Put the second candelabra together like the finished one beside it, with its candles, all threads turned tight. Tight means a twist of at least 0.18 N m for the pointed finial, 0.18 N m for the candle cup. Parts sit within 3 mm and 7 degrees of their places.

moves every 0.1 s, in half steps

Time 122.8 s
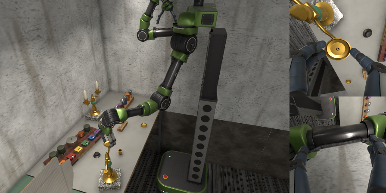C529 R546561651500600500404500528126t500425646i512574647m488574647e502586663 L447707470502600501425500567051t500535645i512467647m488467647e529656510

L504514502
L504514502
L503514500
hold
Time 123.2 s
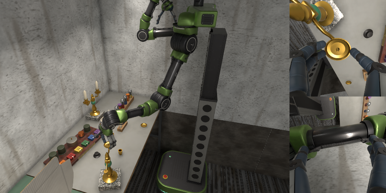C529 R546561651500600500404500528126t500425646i512574647m488574647e502586663 L447709470502600502425500567051t500535645i512467647m488467647e529656510

hold
hold
L503498503
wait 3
Li500504500m500505499
L504498502
hold
hold
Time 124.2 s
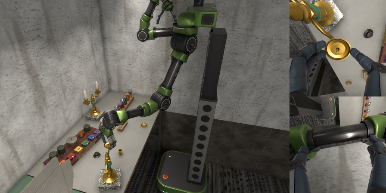C529 R546561651500600500404500528126t500425646i512574647m488574647e502586663 L447709471502600501425500567051t500535645i512467647m488467647e529656510

Lt500498500i500502500m500502500
Lt500499500i500500499m500500501
Lt500501500i500498500m500498500
Lt500503500i500497500m500497500
Lt500504500i500496500m500496499
Lt500505500i500495500m500495500
Lt500503500
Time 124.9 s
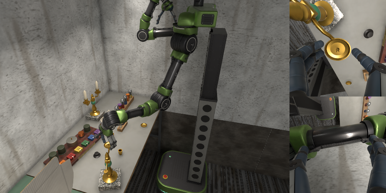C529 R546561651500600500404500528126t500425646i512574647m488574647e502586663 L447710471502600501425500567061t500540645i512462647m488462647e529656510

Lm500497500
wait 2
L504486505t500495500i500505500m500505500
L505468509500500503500
L510460531498498510500t500495500i500505500m500505500
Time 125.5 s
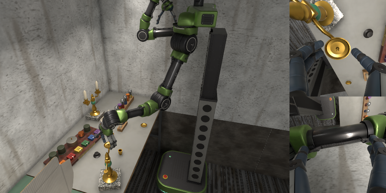C529 R546561651500600500404500528126t500425646i512574647m488574647e502586663 L447708471501600501425500567057t500538645i512463647m488463647e529657510

L519466564497496521500t500495500i500505500m500505500
L529482601494494534500t500498500i500501500m500502500
L537492627492494543500t500495499i500504499m500504499
L539500642491492546500t500499500i500501500m500501500
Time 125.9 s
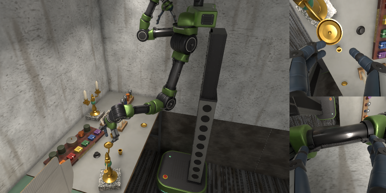C529 R546561651500600500404500528126t500425646i512574647m488574647e502586663 L450705482488599498424492565050t500533645i512467647m488467647e541663521

L537506648492490543500t500496499i500504499m500504499
L526520647494490536500t500499500i500501500m500501500
L513536645496490527500t500496500i500503500m500504500
L498554636499490514500t500501501i500500501m500500501
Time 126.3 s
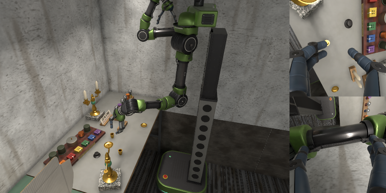C529 R547561652500600500404500528126t500425646i512574647m488574647e502586663 L453707505468595493424479562044t500530645i512470646m488470646e562666535

L486570628501490502500
L473584618505490491500i500499500m500499500
L461594610508492481500
L452600602510492474500
